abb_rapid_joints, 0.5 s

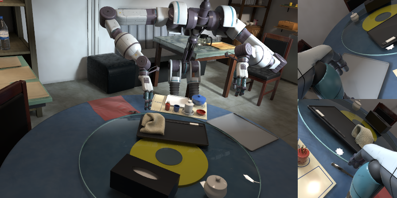R joints 67 89 -80 125 31 -39 65, 509 -439 57, -3 0 -100, 100 1 -3, 119, tips 21 -14 152, 30 128 154, 6 130 155. L joints 70 45 -55 128 36 -87 54, 622 99 206, 1 0 -100, -98 20 -1, 77, tips 21 -9 153, 30 -106 155, 6 -106 155. Torso joints 484. Base. Camera 1977 -734 794, -88 19 -43, 16 98 9
T_ROB_R: MoveAbsJ [66.8,89.3,-80.1,125.0,30.7,-39.4,65.2], vmax, fine, tool0;
T_ROB_R: g_MoveTo 119.0;
T_ROB_R: Set_thumb [21.2,-13.9,151.6];
T_ROB_R: Set_index [29.6,127.9,154.1];
T_ROB_R: Set_middle [5.6,130.3,154.6];
T_ROB_L: MoveAbsJ [69.7,45.3,-55.1,127.9,36.5,-86.7,54.2], vmax, fine, tool0;
T_ROB_L: g_MoveTo 76.9;
T_ROB_L: Set_thumb [21.4,-9.0,153.4];
T_ROB_L: Set_index [29.7,-106.2,154.6];
T_ROB_L: Set_middle [5.7,-106.4,154.7];
Set_torso [483.8];
Set_base [0.0,0.0,0.0];

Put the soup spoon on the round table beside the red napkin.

T_ROB_R: MoveAbsJ [66.4,89.1,-80.4,124.7,29.7,-39.1,65.8], vmax, fine, tool0;
T_ROB_R: Set_thumb [21.6,-13.1,151.8];
T_ROB_R: Set_index [29.6,129.8,153.8];
T_ROB_R: Set_middle [5.8,130.7,154.5];
T_ROB_L: g_MoveTo 77.5;
T_ROB_L: Set_thumb [21.6,-8.5,153.3];
T_ROB_L: Set_index [29.7,-106.5,154.6];
T_ROB_L: Set_middle [5.7,-106.6,154.8];
